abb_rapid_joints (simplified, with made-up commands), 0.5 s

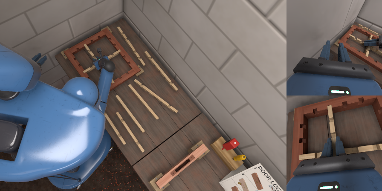R joints 2 -2 102 34 -70 129, 534 -113 28, 49 51 -70, 72 -69 0, 15. L joints 5 -35 135 31 -37 147, 425 179 147, 90 -22 -36, -24 -97 0, 28. Torso joints 613. Base. Camera -199 -420 1482, 35 -3 -94, 16 -98 9
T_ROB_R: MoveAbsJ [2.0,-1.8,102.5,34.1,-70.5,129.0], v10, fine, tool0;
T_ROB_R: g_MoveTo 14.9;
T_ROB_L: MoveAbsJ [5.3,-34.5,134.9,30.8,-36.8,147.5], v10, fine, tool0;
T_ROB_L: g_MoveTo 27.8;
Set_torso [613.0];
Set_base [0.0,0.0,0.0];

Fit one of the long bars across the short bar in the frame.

T_ROB_R: MoveAbsJ [2.0,-1.6,102.3,34.1,-70.9,129.4], v10, fine, tool0;
T_ROB_R: g_MoveTo 27.9;
Set_base [-0.1,0.0,0.0];
